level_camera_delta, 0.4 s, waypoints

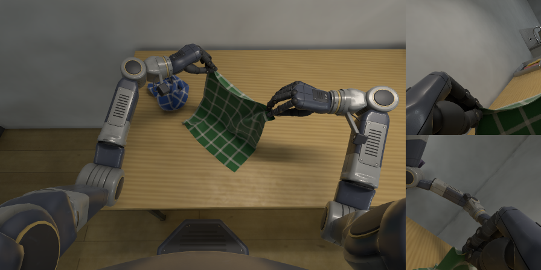R 191 451 329, -69 71 16, -71 -70 4, 0, tips 13 42 124, 22 47 125, 3 49 126, -11 43 120, -27 49 110. L 24 452 499, 69 69 23, -57 70 -43, 0, tips 18 -50 123, 22 -58 128, 5 -42 122, -12 -47 121, -27 -48 109. Base. Head 0 60. Camera 1479, 0 87 50, 100 0 0

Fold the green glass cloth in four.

R528535528500500495500t507538478i496479488m503487493r500500499l500500500 L528535527497499504500t502468480i496529487m499504497r500500500l500499500 E500500
